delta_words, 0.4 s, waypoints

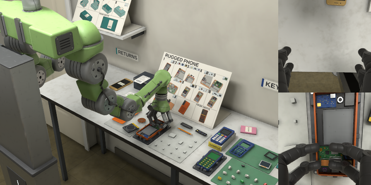R 69 1055 1460, -6 98 -19, -75 8 66, 15, tips 18 -16 131, 18 15 131, -18 14 130, -18 -15 131. L -316 913 1819, 0 100 0, 75 0 -66, 126, tips 18 74 147, 18 -74 147, -18 -74 147, -18 74 147. Base. Camera 1077, -2 50 86, 100 3 0

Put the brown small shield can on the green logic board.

R up 2 close 1t500501500i500501500m500501500r500499500 L right 0 tipaway 0 B500500500
